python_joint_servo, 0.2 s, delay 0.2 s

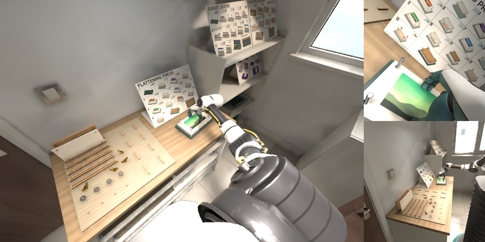R joints 18 43 69 54 -57 -24, 494 -539 52, 1 0 -100, 100 10 1, 61, tips 15 8 124, 24 83 125, 6 86 125, -10 42 58, -22 41 53. Torso joints 424. Base. Head -40 46. Camera 55 -58 707, 53 -44 -72, -64 -77 0
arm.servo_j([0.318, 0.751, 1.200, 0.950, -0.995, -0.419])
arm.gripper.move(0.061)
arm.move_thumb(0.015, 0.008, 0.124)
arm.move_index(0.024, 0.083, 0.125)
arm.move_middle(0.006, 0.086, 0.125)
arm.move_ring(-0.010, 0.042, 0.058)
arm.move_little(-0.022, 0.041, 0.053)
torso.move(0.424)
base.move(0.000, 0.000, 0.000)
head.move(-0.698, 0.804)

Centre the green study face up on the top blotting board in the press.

arm.gripper.move(0.076)
arm.move_thumb(0.015, 0.002, 0.124)
arm.move_index(0.024, 0.091, 0.125)
arm.move_middle(0.006, 0.092, 0.125)
arm.move_ring(-0.010, 0.040, 0.065)
arm.move_little(-0.022, 0.039, 0.059)
